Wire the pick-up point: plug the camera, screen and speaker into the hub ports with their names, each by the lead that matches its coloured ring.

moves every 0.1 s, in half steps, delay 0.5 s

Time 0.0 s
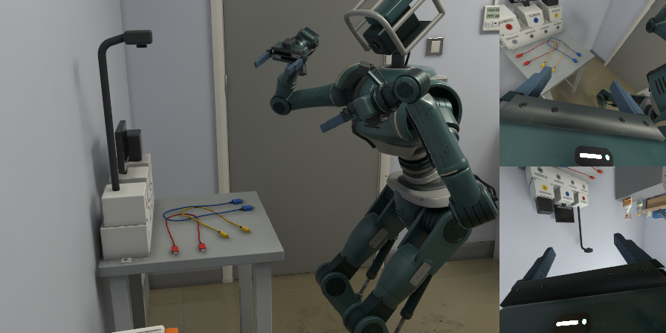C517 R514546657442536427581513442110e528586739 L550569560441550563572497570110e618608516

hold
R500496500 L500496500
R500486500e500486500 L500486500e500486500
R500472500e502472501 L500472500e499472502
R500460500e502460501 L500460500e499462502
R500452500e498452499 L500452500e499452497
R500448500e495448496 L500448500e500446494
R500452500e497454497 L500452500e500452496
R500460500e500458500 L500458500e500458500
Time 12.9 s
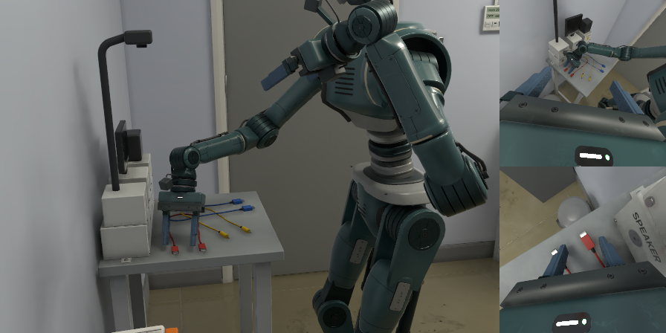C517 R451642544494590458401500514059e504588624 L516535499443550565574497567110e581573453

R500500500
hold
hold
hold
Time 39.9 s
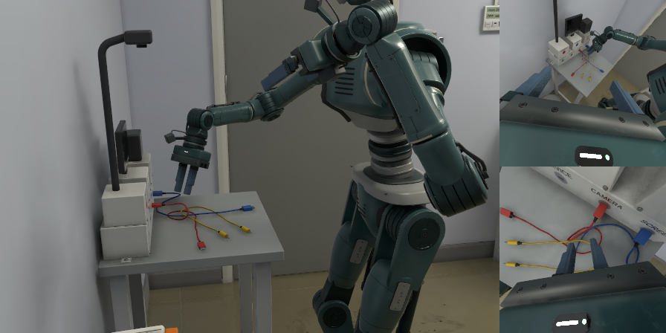C517 R448628601476592468419499559028e511579675 L516535499444550565574497567110e581573453

R529502466500464500500
R529502466500464500500
R531504468500466500500
R531502467500466500500
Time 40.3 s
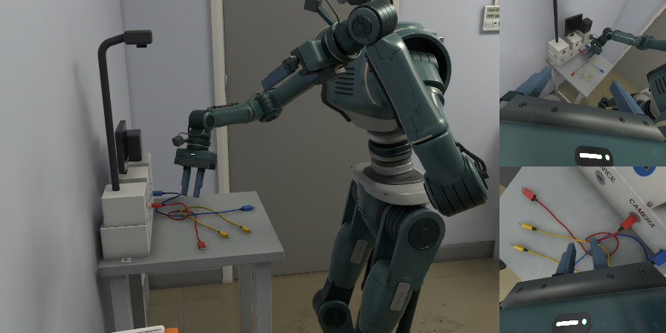C517 R454628593485592463406499535028e510579673 L516535499444550565574497567110e581573453

R531504467500464500500
R529506466500464500500
R529506468500466500500
R531506468502464501500
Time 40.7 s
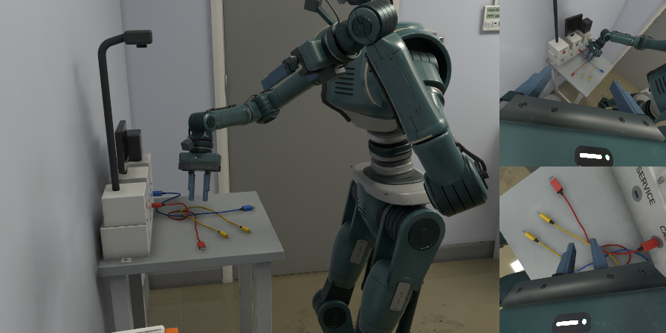C517 R461629586496592461400500508028e508579669 L516535499444550565574497567110e581573453

R528508470502464501500
R529514468500466500500e486498469
R529524466500470500500
R526532469500476500500
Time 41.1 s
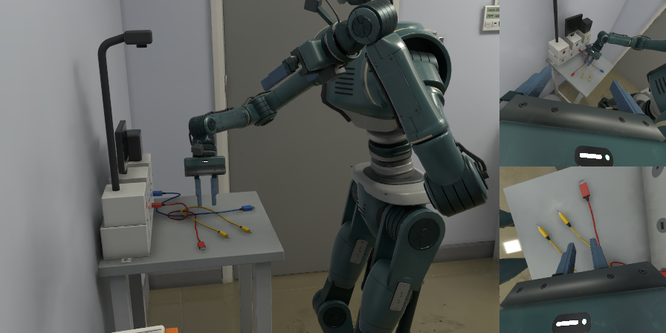C517 R468630578507592461402500481028e505580664 L516535499443550565574497567110e581573453

R520534475500484500500
R510530484
R505518493
hold
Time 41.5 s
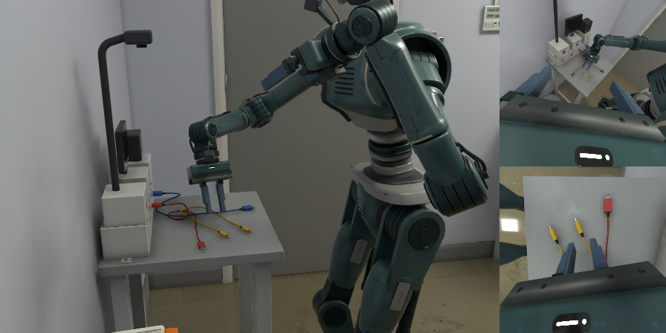C517 R474632572516592465410499456028e502580657 L516535499443550565574497567110e581573453

hold
hold
R500502500500498500500
R499506497500496500500
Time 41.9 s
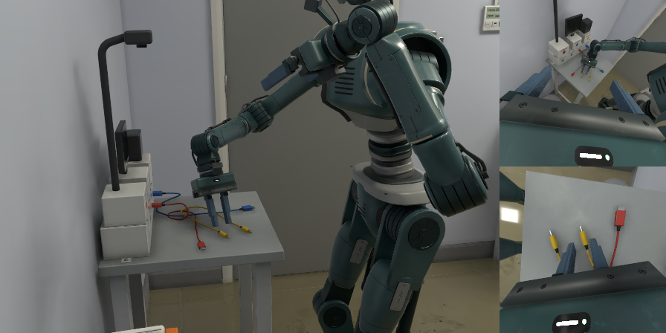C517 R478639567520592467415500448028e502583652 L516535499444550565574497567110e581573453

R499508496500494500500
R500510494501492498500
R500510494501492498500
R499510496
R501510496
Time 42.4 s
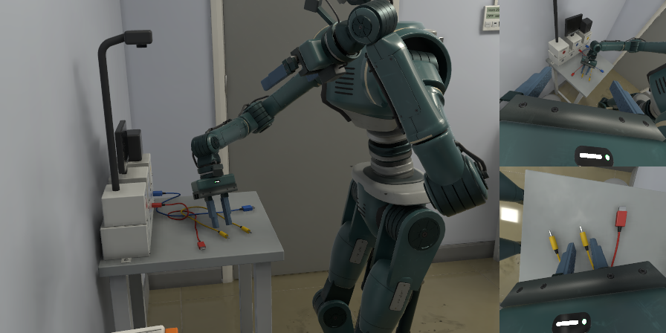C517 R478639567520592467415499447028e502583652 L516535499444550565574497567110e581573453

R503510497
R503510497
R504512495
R504512495
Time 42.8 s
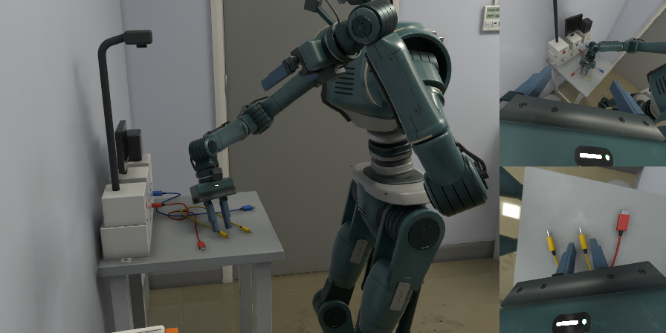C517 R478642566523592468418500443028e502583649 L516535499444550565574497567110e581573453

R503510497
R500500500
hold
hold
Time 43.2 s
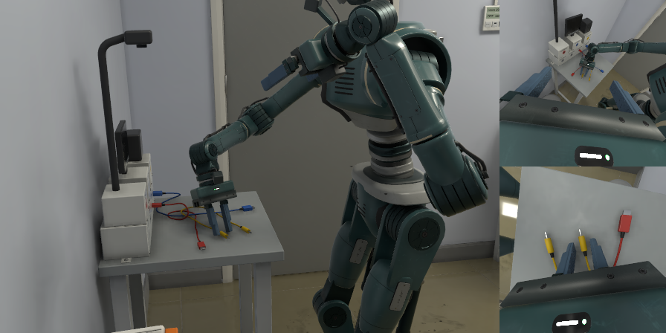C517 R478644565523592468418500443028e502584648 L516535499444550565574497567110e581573453

hold
hold
hold
R499500502500500500472
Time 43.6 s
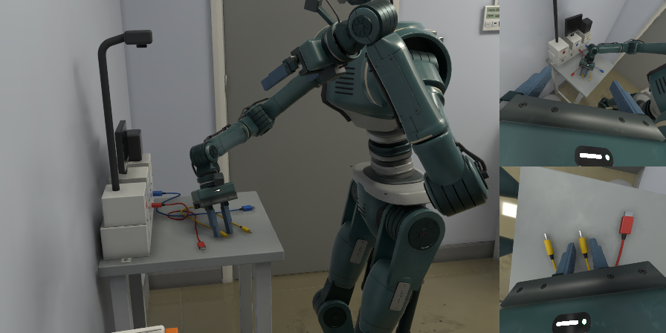C517 R478644564523592468418500442028e502584647 L516535499443550565574497567110e581573453

hold
hold
hold
hold
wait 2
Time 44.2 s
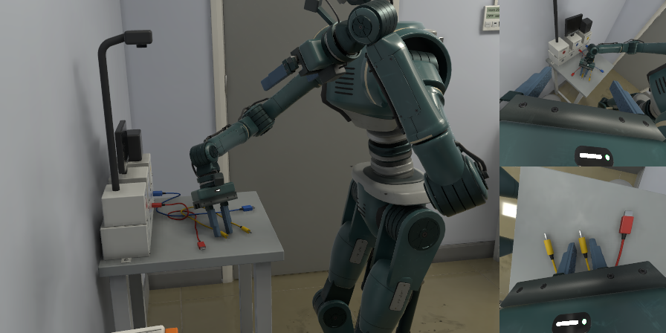C517 R478644565523592468418500443021e502584647 L516535499443550565574497567110e581573453

hold
R500490500498504499500
R497476501498512499500
R494464506500520500500
R489458513500528500500
R484464522498534499500
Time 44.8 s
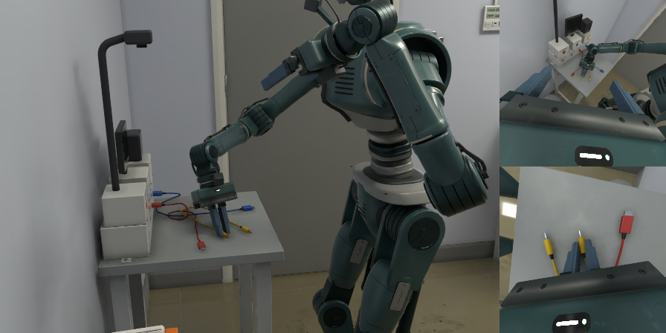C517 R478644565523592468418500443011e502584647 L516535499443550565574497567110e581573453

R478476530498536499500
R473482535498536499500
R473486535498536499500
R474486535498536499500
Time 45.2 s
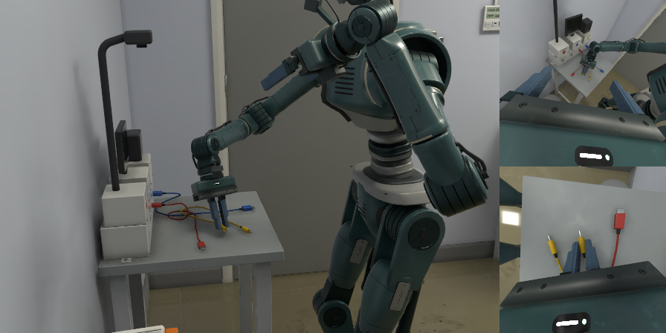C517 R477639566519592466412500452011e502584650 L516535499444550565574497567110e581573453

R474486535500536500500
R472486537500536500500
R472486537500536500500
R474486537498536499500
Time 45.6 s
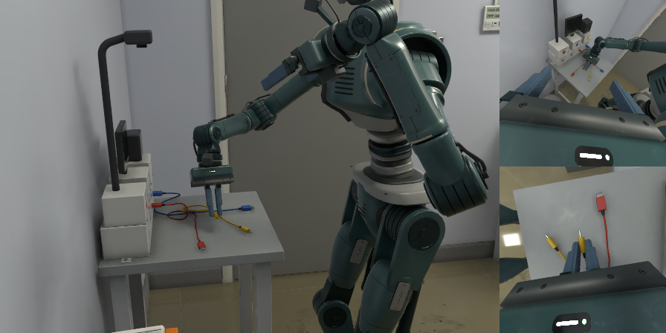C517 R472633572509591460402500478011e504583658 L516535499444550565574497567110e581573453

R474486537498536499500
R474486537500536500500
R473486539500536500500
R473486539500536500500
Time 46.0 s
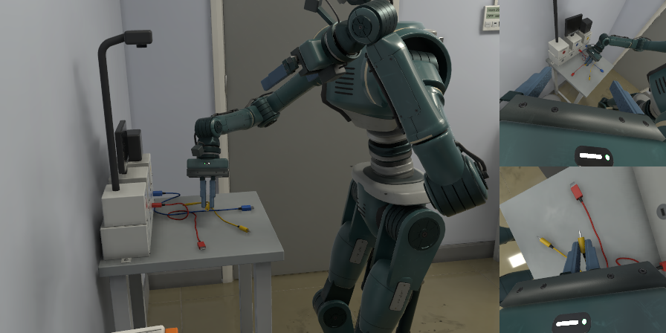C517 R466630580498591459400500506011e507582666 L516535499444550565574497567110e581573453

R474486537498536499500
R474486537500536500500
R473486539500536500500
R473486539500536500500
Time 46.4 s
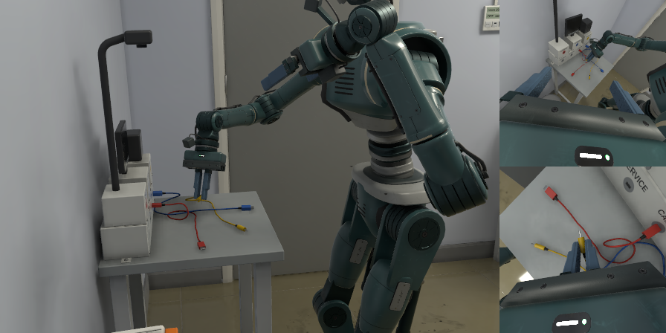C517 R461627588486591461406500533011e510581671 L516535499444550565574497567110e581573453

R475486540499536502500
R475486540499536502500
R475484540500538500500
R475486540500536500500
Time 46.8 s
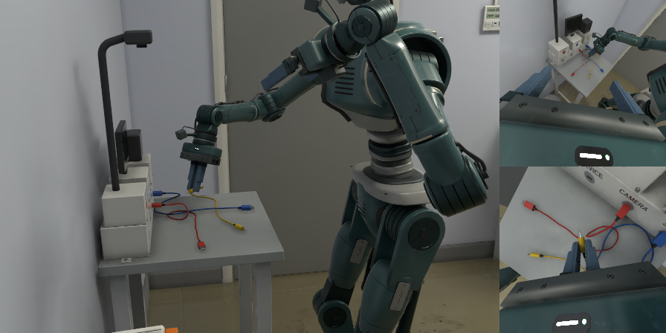C517 R455624596476591466418500557011e513579675 L516535499444550565574497567110e581573453

R475486540500536500500
R475486540498536499500
R474486542499536502500e498490506
R475488540500536500500
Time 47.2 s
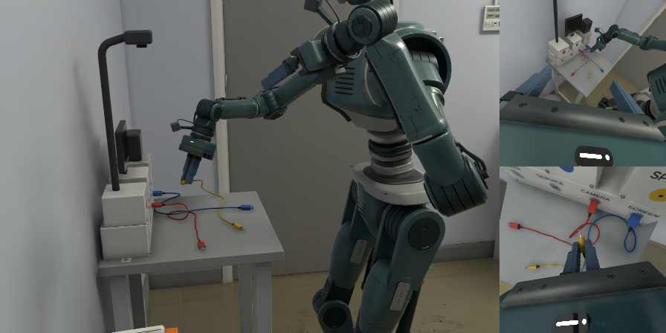C517 R449621605467590473437500578011e514578678 L516535499444550565574497567110e581573453

R472488537500534500500
R470492525500526500500
R467496516500518500500
R466502505
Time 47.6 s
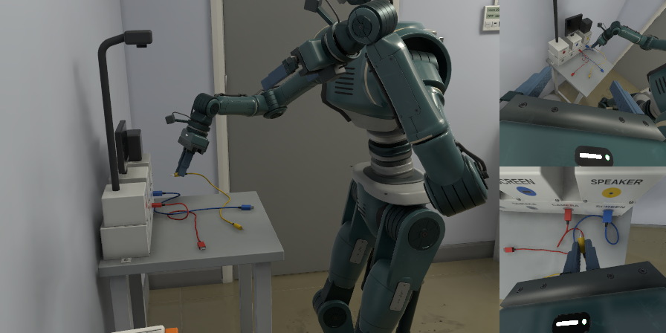C517 R443618614461590483461501592011e515578679 L516535499444550565574497567110e581573453

R473504499
R484502498
hold
hold
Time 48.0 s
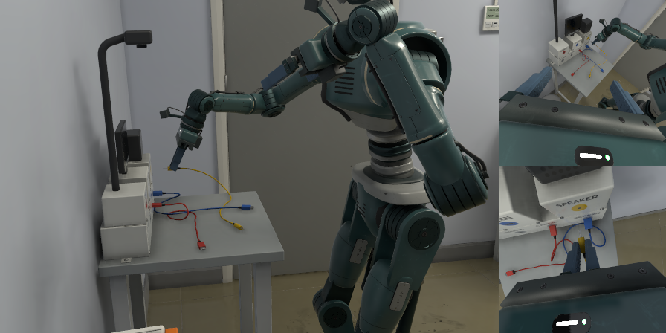C517 R437616621458590492483500599011e513576679 L516535499443550565574497567110e581573453

hold
hold
R498500499
R494500498500502500500
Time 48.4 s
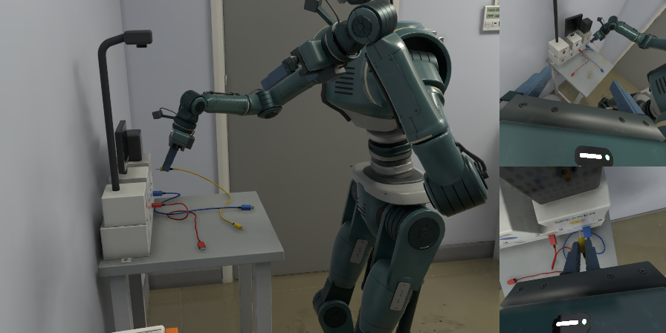C517 R432616621458590493485501599011e510577676 L516535499444550565574497567110e581573453

R490500498
R490498498503500499500
R490498498
R488500498
R488502498
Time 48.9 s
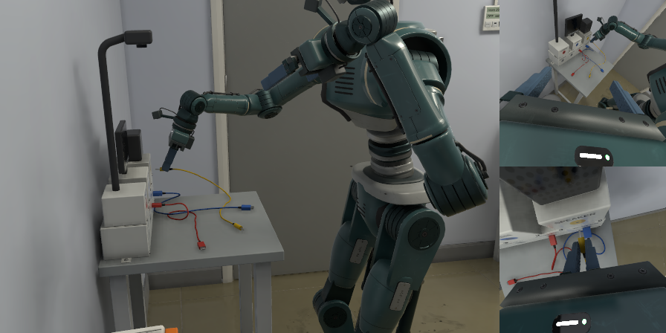C517 R432616621457590493485501599011e510577676 L516535499444550565574497567110e581573453

R488500498
R490498498
R488498498
R486498497
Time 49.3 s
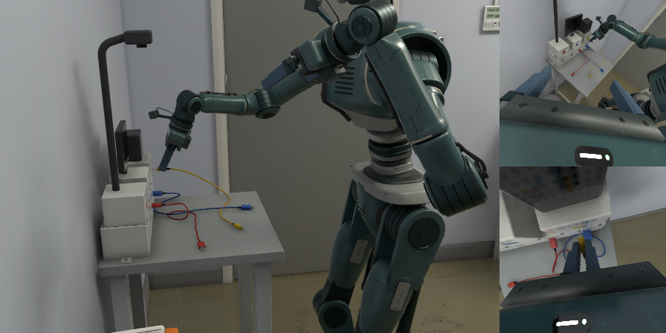C517 R429616621458591494485499599011e509576674 L516535499443550565574497567110e581573453

R486498497
R486498497
R482500498
R478500496
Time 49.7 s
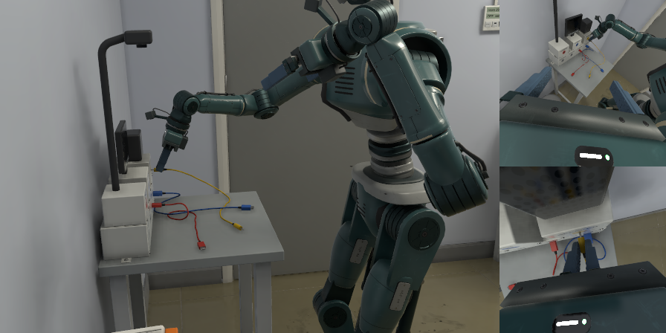C517 R427616620458591494485499599011e507576672 L516535499443550565574497567110e581573453

R478500496
R476500496
R472500496
R496504499500500500500
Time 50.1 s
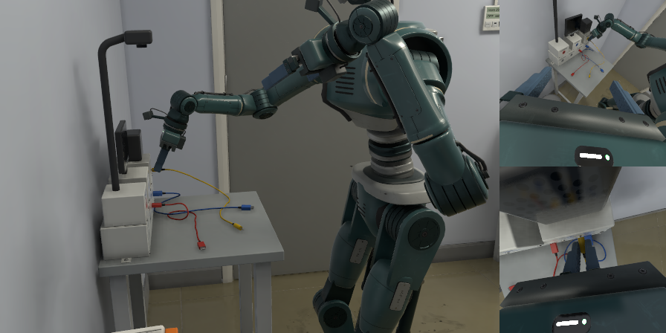C517 R426616620459591495485499599011e506576670 L516535500443550565574497567110e581573453

hold
hold
hold
R494504498
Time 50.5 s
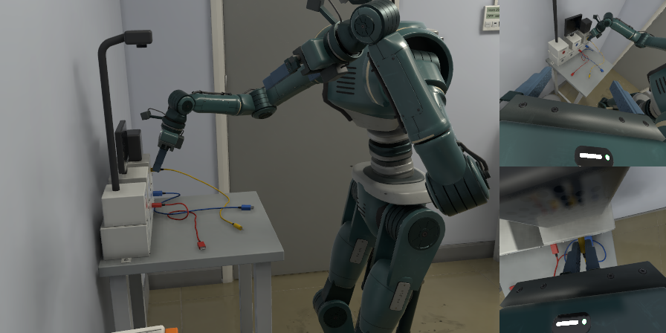C517 R425616620461592495485499599011e505576669 L517534500443550565574497567110e581573453

hold
R496504499
R500504500
R503504499
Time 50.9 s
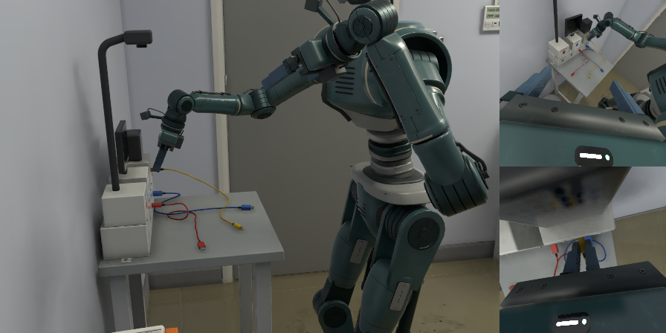C517 R425616620461592495485499599011e505576669 L516535499443550565574497567110e581573453

hold
hold
R503504499501500498517
hold
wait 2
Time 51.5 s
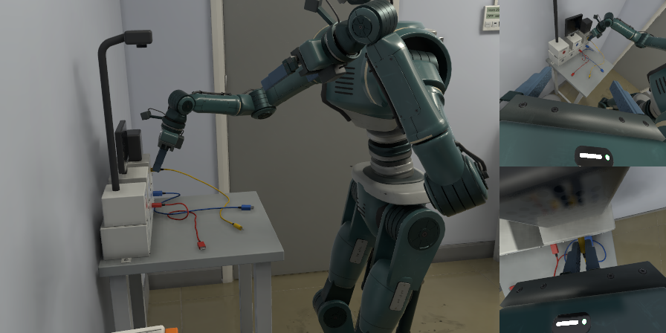C517 R425616620460592495485499599011e505576670 L516535499443550565574497567110e581573453

R502496501
R508486503
R514474503499498502509
R525466501499488502500
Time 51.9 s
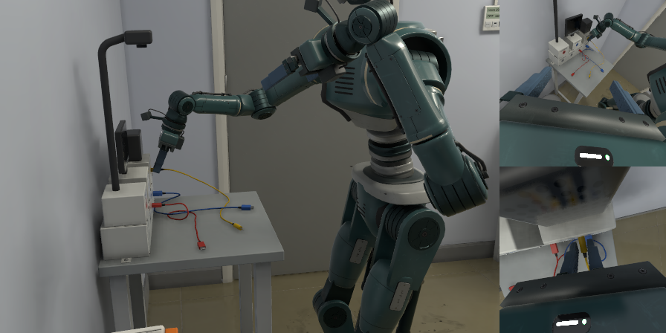C517 R426617620461592495486499599022e505576669 L516535499443550565574497567110e581573453

R532470499500478500500
R531482496500470500500
R528494493500464500500
R526500492501464498500
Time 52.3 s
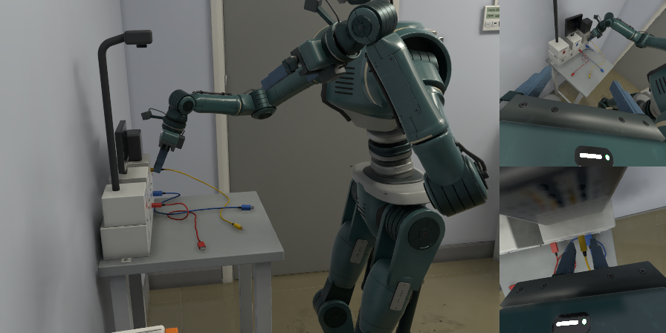C517 R426615620461592495485499599028e506576670 L516535499444550565574497567110e581573453

R528500493501464498500
R528498493500462500500
R528498493500464500500
R530500494498464499500
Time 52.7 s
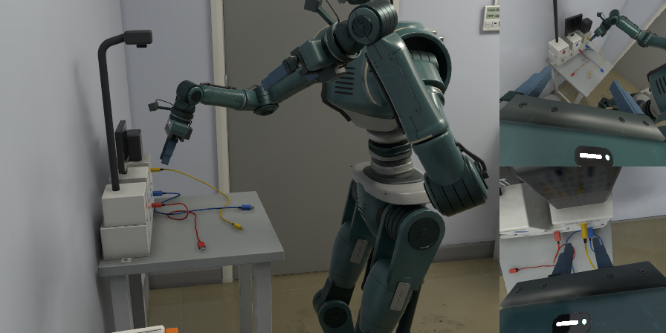C517 R432609620461592489471499596037e508574676 L516535499444550565574497567110e581573453

R530500494500462500500
R530500494500464500500
R530500494500464500500
R530500494500464500500
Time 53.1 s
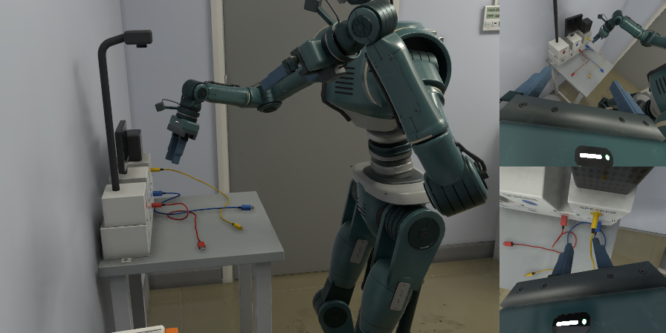C517 R439609618467592479445499584037e511572680 L516535499444550565574497567110e581573453

R530500494500464500500
R530500494500462500500
R532500494500462500500
R531500496500464500500
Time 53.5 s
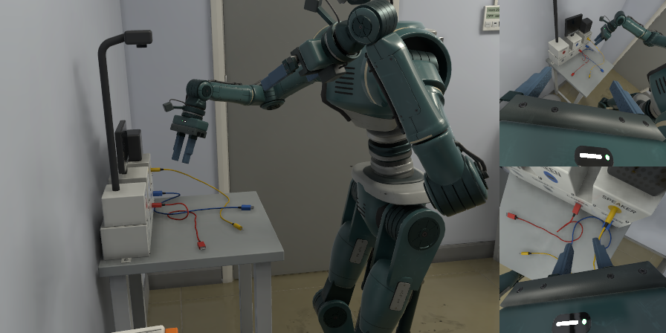C517 R445609617474592470424500565037e514571684 L516535499444550565574497567110e581573453

R531500496501464498500
R532500494501464498500
R530500494500464500500
R531504496500464500500
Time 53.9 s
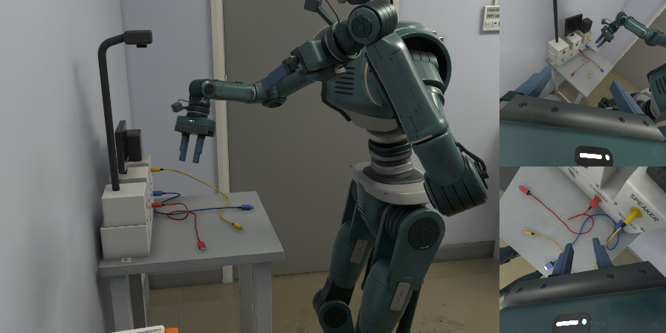C517 R452609616483592464409500542037e516570686 L516535499444550565574497567110e581573453

R529504496500464500500
R529506496500464500500
R527508497502464501500
R527512497500462500500
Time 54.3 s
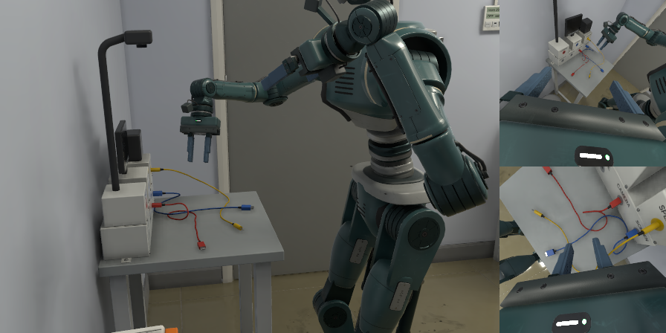C517 R459609615494592461401500515037e516569688 L516535499444550565574497567110e581573453

R527514497500464500500
R526516499500464500500
R524516498500464500500
R522518499500464500500
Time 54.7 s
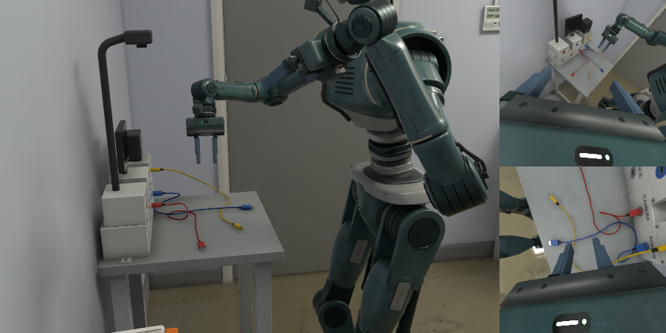C517 R465610614505592461401500487037e516569688 L516535499444550565574497567110e581573453

R522520499502464501500
R522524499502464501500
R520524499500462500500
R520524499500464500500
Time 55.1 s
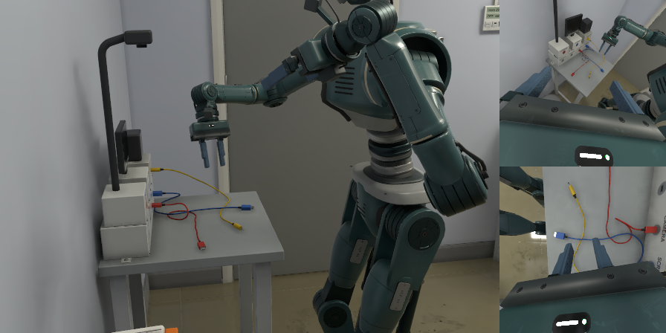C517 R471613613516592463408500460037e516570686 L516535499444550565574497567110e581573453

R520524499500464500500
R519526500500464500500
R519524500500464500500
R519524500502464501500
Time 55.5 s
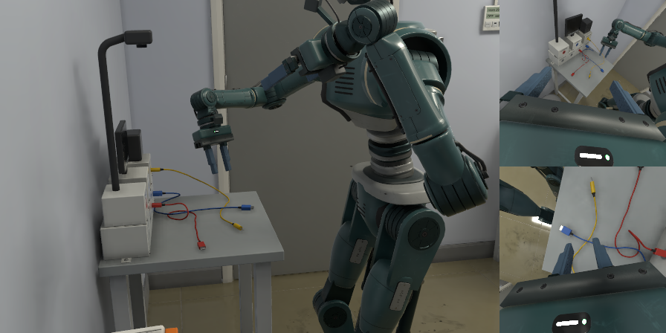C517 R476617613525592470423500436037e514571684 L516535499443550565574497567110e581573453

R517526500502464501500
R520530499500464500500
R522534499500464500500
R525540501500468500500
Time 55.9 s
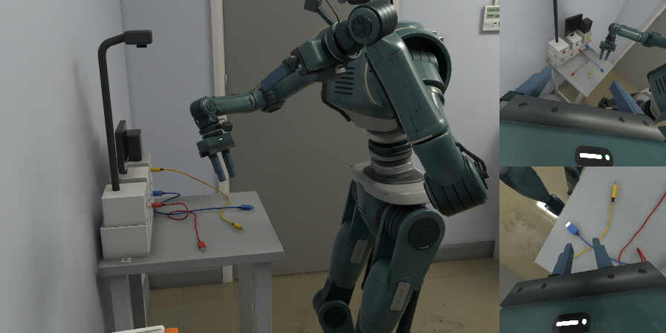C517 R480622613533592477444500417037e513573681 L516535499443550565574497567110e581573453

R525546501500472500500
R520540499500484500500
R513532498500494500500
R507516498
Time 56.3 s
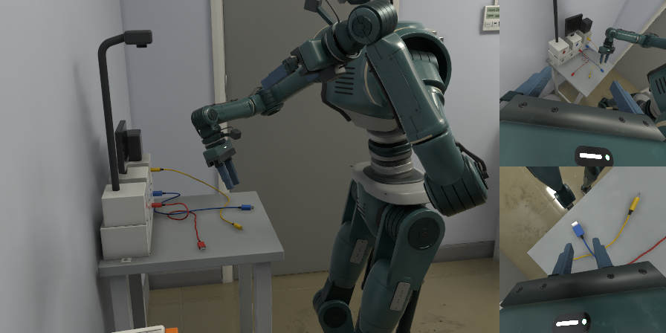C517 R485628613538592488469500405037e511575678 L516535499444550565574497567110e581573453

R503504499
hold
hold
R500500500
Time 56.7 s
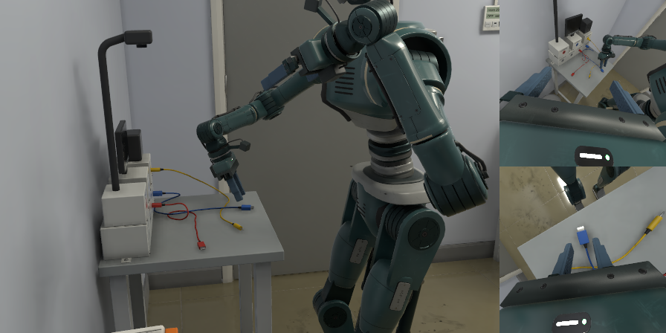C517 R490637613540592495488500401037e512578676 L516535499444550565574497567110e581573453

R503504499499496502500
R505508498501494503500
R505510498502492501500
R503510497500494500500
R503510499
R506512500
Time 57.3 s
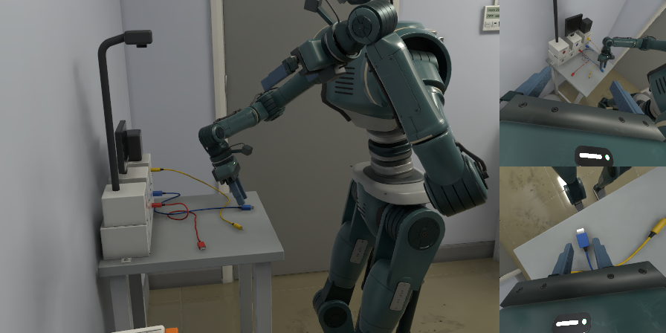C517 R491639613540592496489500401037e513579676 L516535499444550565574497567110e581573453

R506512500
R504510499
R502510501
R502510501e497496501
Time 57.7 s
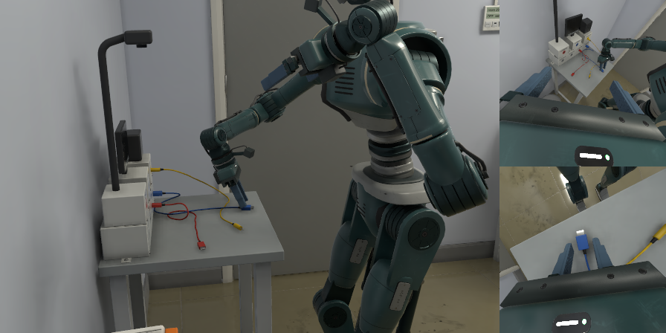C517 R491641612539592498494500400037e513580675 L516535499444550565574497567110e581573453

R504510499
R500500500e503504499
hold
hold
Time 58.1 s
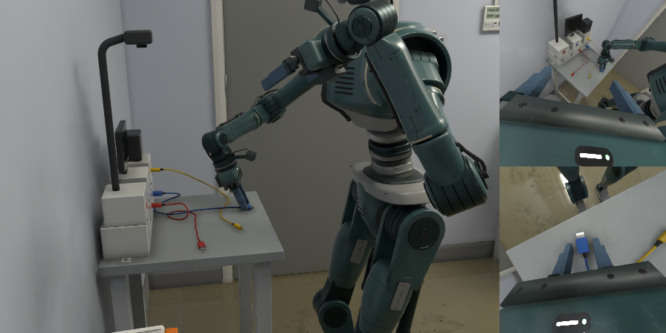C517 R493644612539592498494500400037e513580675 L516535499444550565574497567110e581573453

hold
hold
hold
R500500500500500500463
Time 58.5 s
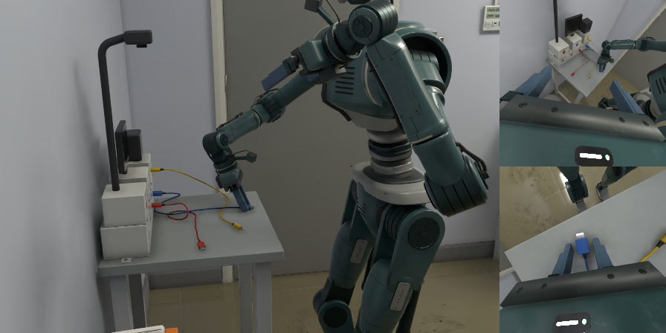C517 R493644612539592498494500400037e513580675 L516535499443550565574497567110e581573453

hold
hold
R500500500
hold
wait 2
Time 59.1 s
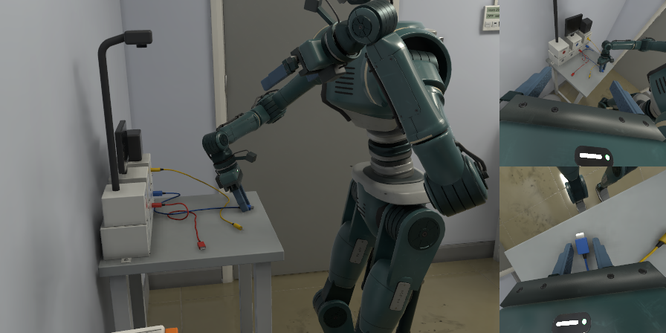C517 R493644612539592498494500400032e513581675 L516535499443550565574497567110e581573453

hold
R500492500500504500500
R500482500500512500500
R499470497500522500500
R498462495498528499500
R492462493498534499500
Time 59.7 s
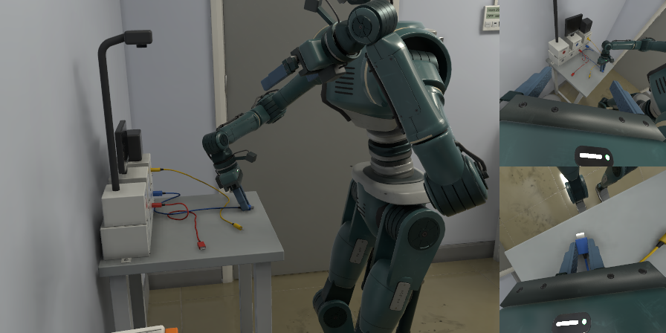C517 R493644612539592498494500400020e513581675 L516535499443550565574497567110e581573453

R488468491501536498500
R484472490501536498500
R483476488498536499500
R481480487498538499500
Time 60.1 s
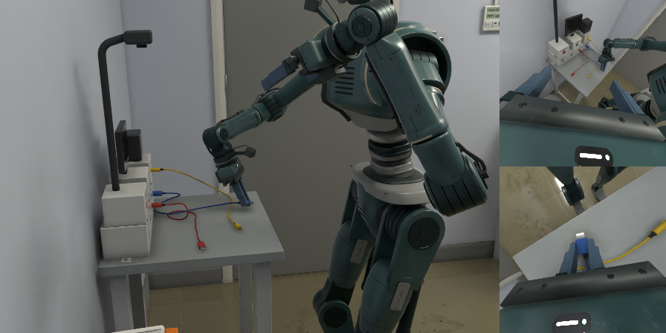C517 R493639612538592493482500402020e514580677 L516535499444550565574497567110e581573453

R481480489500536500500
R481478489500536500500
R481478489498536499500
R481480489498536499500
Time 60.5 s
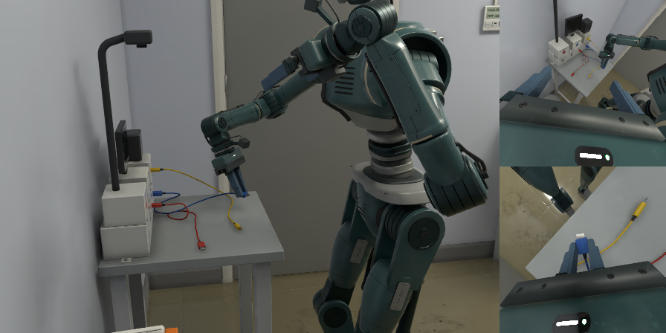C517 R490633610535592483456500410020e515578679 L516535499444550565574497567110e581573453

R481482489500536500500
R481482489500538500500
R479482488498538499500
R479484488498536499500
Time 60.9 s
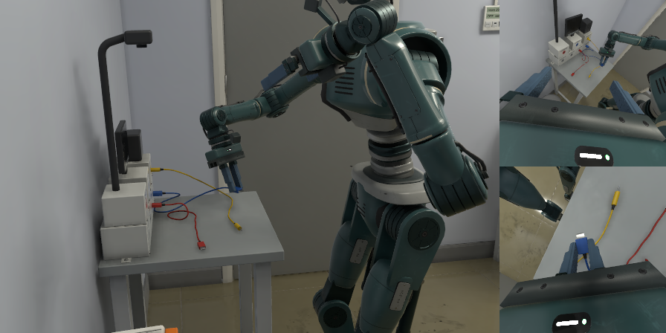C517 R486628607529592473433500426020e516577681 L516535499444550565574497567110e581573453

R477488487500536500500
R477488487500536500500
R477490487498536499500
R476492489498536499500
